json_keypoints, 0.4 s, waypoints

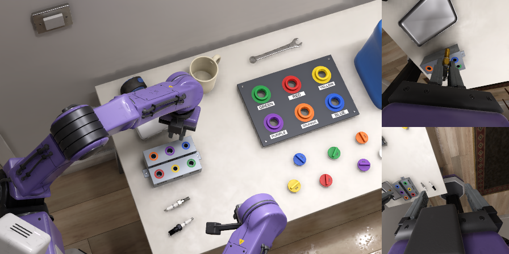R 537 15 290, 0 0 -100, 0 -100 0, 94. L 470 350 111, -7 -13 -99, 88 -48 1, 17. Camera 272 -178 1684, 14 32 -94, 97 -25 6
{"right": {"points": [536.8, 15.4, 409.7, 536.8, 72.4, 289.7, 536.7, -41.6, 289.7]}, "left": {"points": [477.7, 366.3, 229.8, 486.0, 341.4, 111.2, 453.5, 359.0, 111.1]}}

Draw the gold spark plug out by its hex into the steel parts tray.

{"right": {"points": [536.4, 15.0, 409.9, 536.5, 72.0, 289.9, 536.4, -42.0, 289.9]}, "left": {"points": [450.4, 375.8, 216.9, 463.9, 375.5, 97.3, 449.3, 389.2, 97.2]}}
